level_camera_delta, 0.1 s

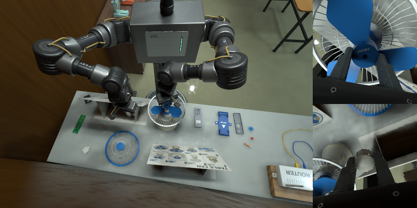R -187 764 316, 0 100 0, -95 0 30, 31. L 21 807 381, 0 100 -1, -93 0 -37, 41. Base. Camera 1095, -4 90 43, 100 5 0

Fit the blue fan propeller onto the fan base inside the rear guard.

R500500500500500500469 L500505500500500500490 B500500500
